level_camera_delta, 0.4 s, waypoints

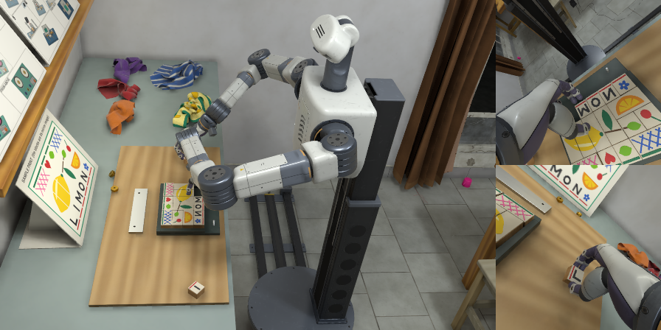R -140 1167 1570, 0 100 -1, -100 0 -4, 30, tips 16 26 124, 23 71 125, 7 72 125, -10 41 57, -22 42 51. L -85 1153 1329, -33 94 -3, -94 -33 -7, 51, tips 15 -14 124, 24 -80 126, 6 -80 126, -10 -40 66, -21 -39 60. Base. Camera 2029, 4 61 79, 100 -7 0

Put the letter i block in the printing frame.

R511470466500463500484t502520495i499489498m500491497r500501499l500500500 L502485467505474477500t500500500m500500500r500500500l500500500 B500501500
